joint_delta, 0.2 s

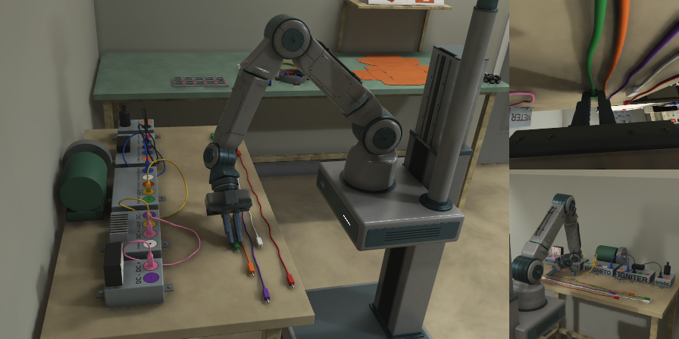R joints 3 42 7 117 68 51 30, 493 188 817, -6 77 -63, -100 -6 1, 11. Torso joints 459. Base. Camera 715 1209 1580, -22 -85 -48, -97 22 5

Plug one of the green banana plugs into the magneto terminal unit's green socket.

R487473491505475481496489 B500500500
